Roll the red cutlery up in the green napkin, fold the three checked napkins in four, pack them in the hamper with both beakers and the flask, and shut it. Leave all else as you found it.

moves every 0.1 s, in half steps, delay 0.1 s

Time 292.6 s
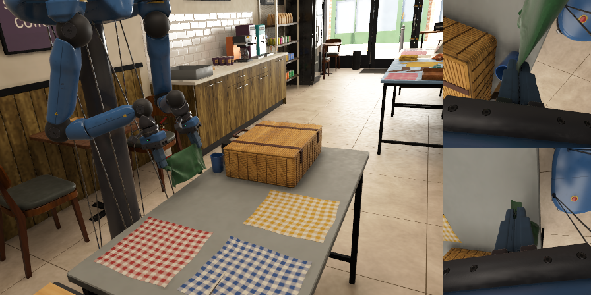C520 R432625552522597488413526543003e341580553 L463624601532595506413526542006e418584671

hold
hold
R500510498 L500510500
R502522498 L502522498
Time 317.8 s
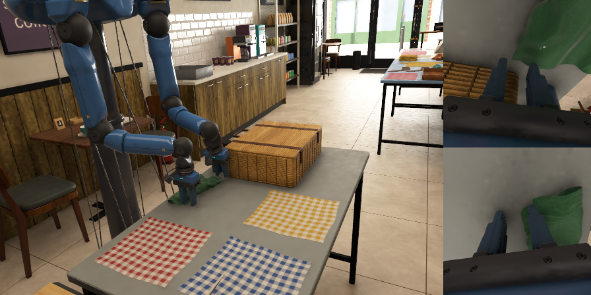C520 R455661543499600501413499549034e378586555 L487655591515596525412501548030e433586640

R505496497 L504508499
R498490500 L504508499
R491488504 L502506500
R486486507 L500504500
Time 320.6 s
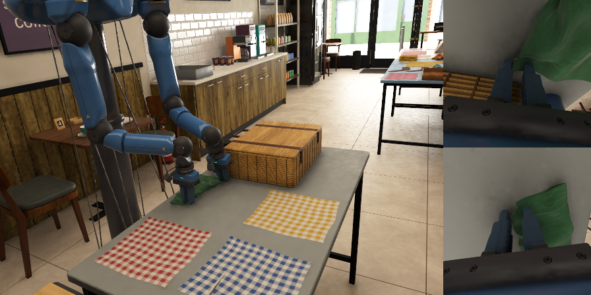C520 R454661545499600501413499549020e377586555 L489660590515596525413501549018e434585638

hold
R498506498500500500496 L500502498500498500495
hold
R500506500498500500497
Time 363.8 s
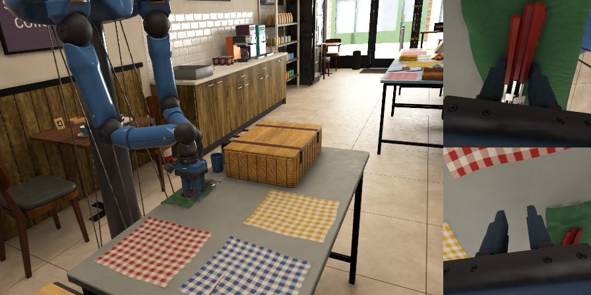C520 R462641518500600500413500549030e389585549 L461661571500600500429500571035e429586642

hold
hold
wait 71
L498494502
L498490502
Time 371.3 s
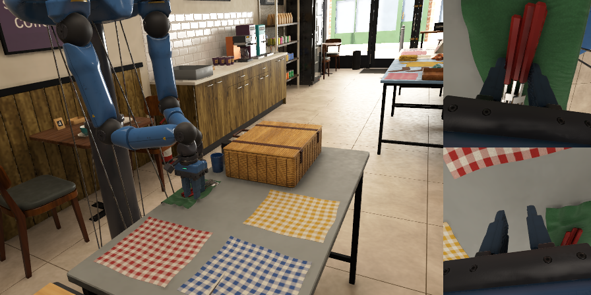C520 R462641518500600500413500549030e389585549 L461661571500600500429500571035e429586642

L500488500
L500490500
L500494500
hold
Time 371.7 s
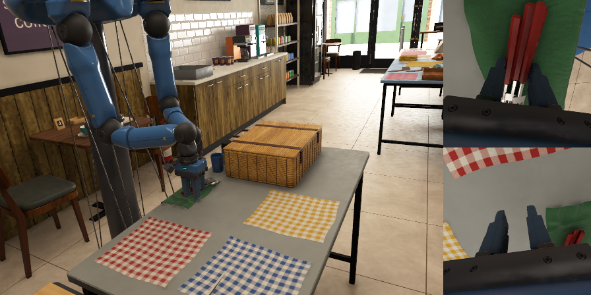C520 R462641518500600500413500549030e389585549 L461659571500600500429500571035e429586643

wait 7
L493498496500494500500
L487496493500490500500
L483496492500488500500
L481498492500486500500
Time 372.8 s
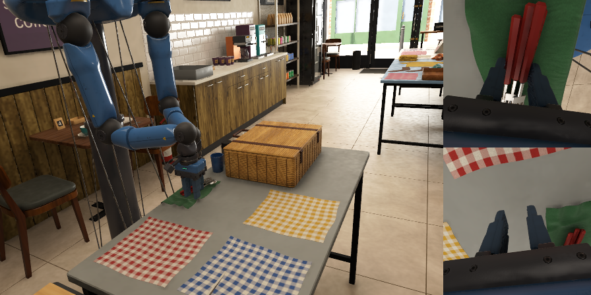C520 R462641518500600500413500549030e389585549 L460659570500600500427500568035e429586642

L481498492500486500500
L481498492500486500500
L483498492500486500500
L483500492500486500500
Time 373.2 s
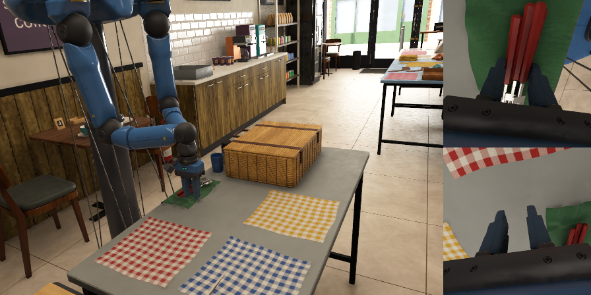C520 R462641518500600500413500549030e389585549 L456658568501600500420500559035e428586642

L483500492500486500500
L483502492500488500500
L485506495500492500500
L491508496500494500500
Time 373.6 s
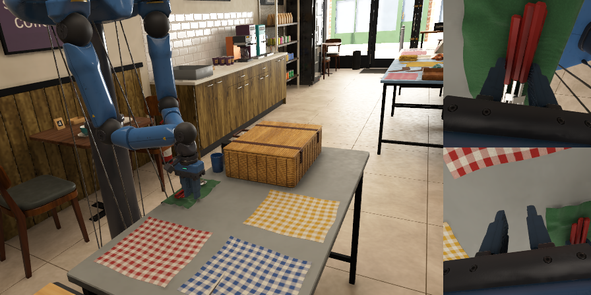C520 R462641518500600500413500549030e389585549 L452659566501600500414500551035e428586641

L496508499
L500508500
L500506500
hold
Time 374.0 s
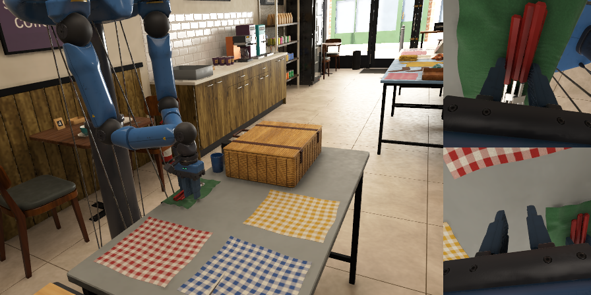C520 R462641518500600500413500549030e389585549 L451661566501600500413500549035e428586641

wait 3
L500498500500500500510
L500498500500500500507
hold
hold
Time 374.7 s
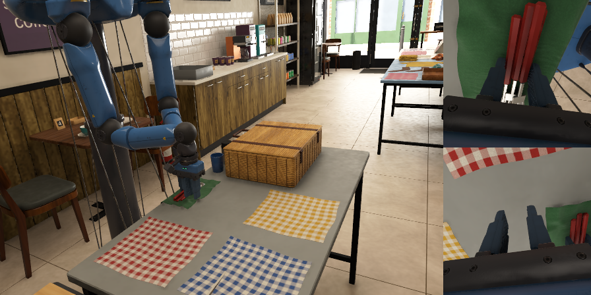C520 R462641518500600500413500549030e389585549 L451661566501600500413500549035e428586641

hold
hold
L500496502
L500484502
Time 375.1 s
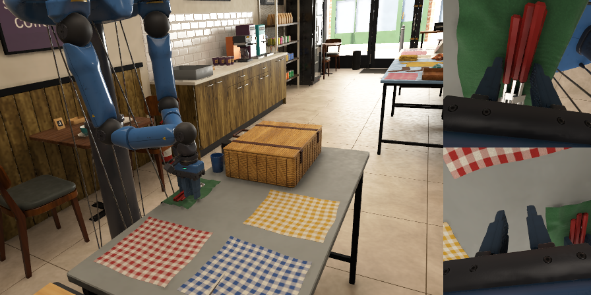C520 R462641518500600500413500549030e389585549 L451661566501600500413500549042e428586641

L500474502
L503468503
L510464508502500498500
L523460517505500497500
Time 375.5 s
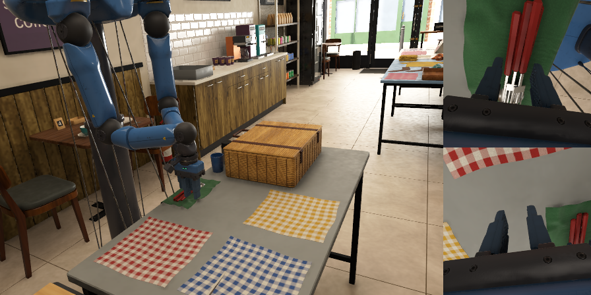C520 R462641518500600500413500549030e389585549 L452655566501600500413501549042e428586642

L533460527505500497497
L538462531507500497500
L538464533509500496500
L536466532507500495500
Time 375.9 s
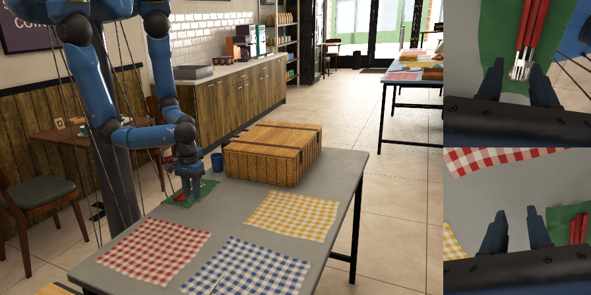C520 R462641518500600500413500549030e389585549 L459646572503600505413500549039e428586644

L531472527507500497497
L523480519505500497500
L514486511
L507494506502500498500
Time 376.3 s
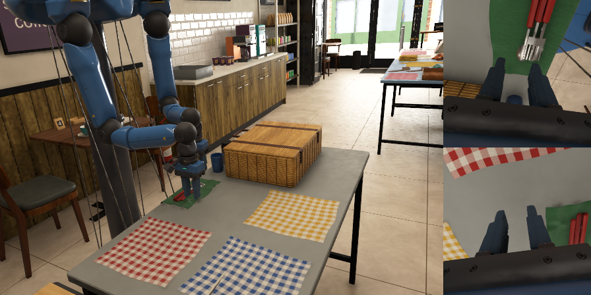C520 R462641518500600500413500549030e389585549 L465641578505600508413501549036e428586645

hold
hold
hold
R495498513 L509500504498500502500
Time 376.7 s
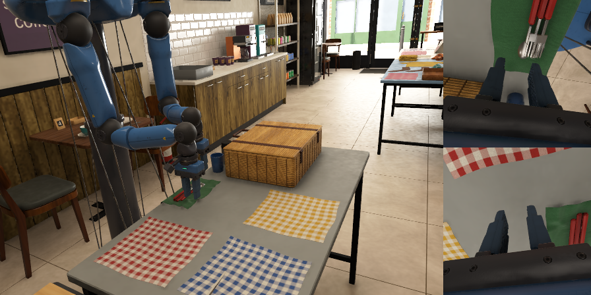C520 R462641518500600500413500549030e389585549 L466640578506599509413501549036e428586645

R490498527 L523500509495500503500
R485500542 L536498514493500503500
R481500553 L547498518493500503497
R479500559 L551500521493500505500
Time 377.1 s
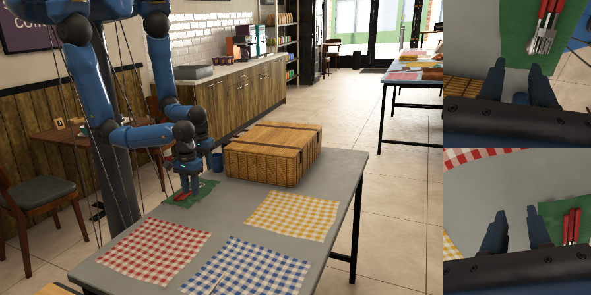C520 R459640527500600500413500549030e384586552 L473640581503600505413501549036e428586645

R480500555 L549500519493500505500
R483500541 L538500514493500503500
R490500527 L525498509496500501497
R495500513 L511498504
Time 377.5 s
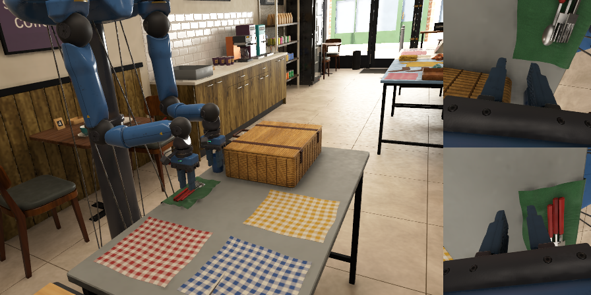C520 R456640536500600500413500549030e379586554 L481640584500600500413500549032e430586645

L504500501
hold
R500500500
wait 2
R500504500 L498504500
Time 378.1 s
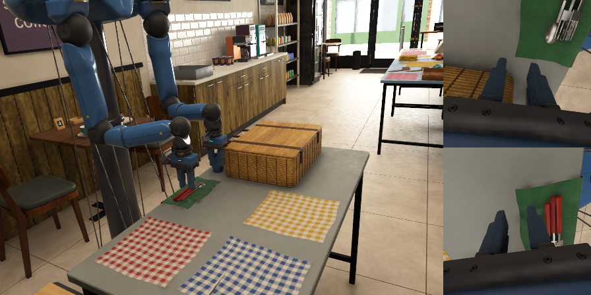C520 R456641537500600500413500549030e378586555 L482640584501600500413501549032e430586645

R500516500e500518500 L498516500e500518500
R500534500e500536500 L500534500e500536500
R500544500e500544500 L500544500e500544500
R500546500e498542500 L502546500e500542500
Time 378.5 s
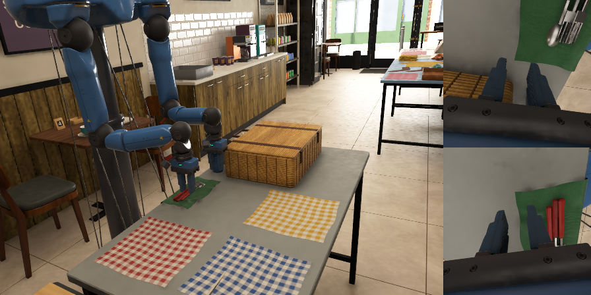C520 R456646537500600500413500549030e378590555 L482646584501600500413501549032e430590645

R500542500e500540500 L500542500e500540500
R500530500e500540500 L500530500e500540500
R500514500 L500514500
hold
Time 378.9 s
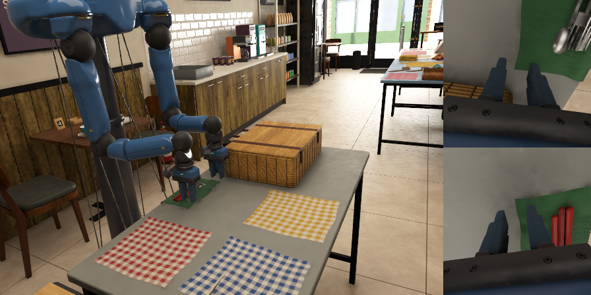C520 R456654537500600500413500549030e378599555 L482654584501600500413501549032e430599645

hold
hold
hold
R500510502 L500510502
R500520502 L500520502
